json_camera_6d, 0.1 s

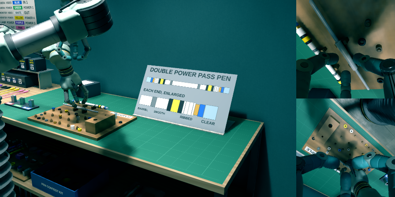R -266 -140 1021, 0 96 30, -93 -11 36, 22, tips 0 -19 133, 16 10 133, -16 10 133. L -316 15 1270, 17 82 55, -50 56 -67, 28, tips 0 22 147, 19 -11 147, -19 -11 147. Base. Camera 446, 0 -96 -29
{"right": {"position": [-0.266, -0.140, 1.021], "rotation": [-0.374, 0.273, -0.886, -0.927, -0.113, 0.357], "gripper": 0.022, "thumb": [0.000, -0.019, 0.133], "index": [0.016, 0.010, 0.133], "middle": [-0.016, 0.010, 0.133]}, "left": {"position": [-0.316, 0.015, 1.270], "rotation": [0.850, 0.157, -0.503, -0.497, 0.555, -0.667], "gripper": 0.028, "thumb": [0.000, 0.022, 0.147], "index": [0.019, -0.011, 0.147], "middle": [-0.019, -0.011, 0.147]}, "base": [0.000, 0.000, 0.000]}

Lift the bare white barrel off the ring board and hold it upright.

{"right": {"position": [-0.267, -0.140, 1.021], "rotation": [-0.375, 0.273, -0.886, -0.927, -0.112, 0.358], "gripper": 0.022, "thumb": [0.000, -0.019, 0.132], "index": [0.016, 0.009, 0.133], "middle": [-0.016, 0.009, 0.133]}, "left": {"position": [-0.313, 0.030, 1.282], "rotation": [0.850, 0.157, -0.503, -0.497, 0.556, -0.666], "gripper": 0.028, "thumb": [0.000, 0.022, 0.146], "index": [0.019, -0.011, 0.147], "middle": [-0.019, -0.011, 0.147]}, "base": [0.000, 0.000, 0.001]}
